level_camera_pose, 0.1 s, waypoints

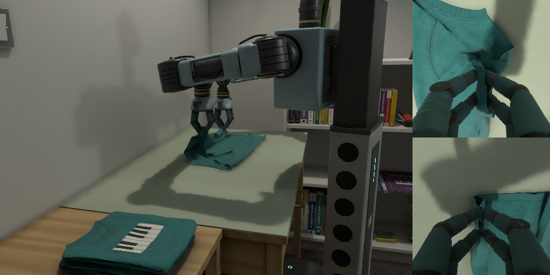R 73 358 1622, 0 100 0, 92 0 -39, 0, tips 18 -7 132, 19 7 133, -19 8 132, -19 -8 133. L -23 308 1322, 0 100 0, -96 0 27, 0, tips 19 6 132, 19 -9 133, -19 -7 133, -19 10 133. Base. Camera 413, -1 25 97, 100 3 0
R518590656500600500592500461000t500500500i500500500m500500500r500500500 L494577580500600500404500527000t500500500i500500500m500500500r500500500 B500500500

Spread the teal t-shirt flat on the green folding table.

R522592654500600501592501461000t500530480i500458465m500459467r500541467 L504583577500600500400500504000t500470480i500543467m500541465r500458466
